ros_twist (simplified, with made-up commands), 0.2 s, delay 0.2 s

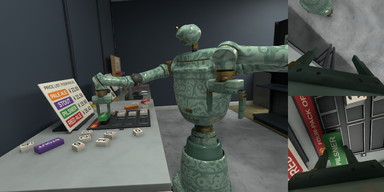R 663 -212 918, 0 0 -100, -83 56 0, 49. L 402 387 1002, 0 -1 -100, 0 100 -1, 110. Base. Camera 968 714 1188, -54 -83 -18, -83 55 -7

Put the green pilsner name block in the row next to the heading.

right_twist: {linear: {x: 0.000, y: 0.000, z: 0.000}, angular: {x: 0.00, y: 0.00, z: 0.00}}
right_gripper: {position: 0.035}
left_twist: {linear: {x: 0.000, y: 0.000, z: 0.000}, angular: {x: 0.00, y: 0.00, z: 0.00}}
left_gripper: {position: 0.110}
cmd_vel: {linear: {x: 0.000, y: 0.000}, angular: {z: 0.00}}
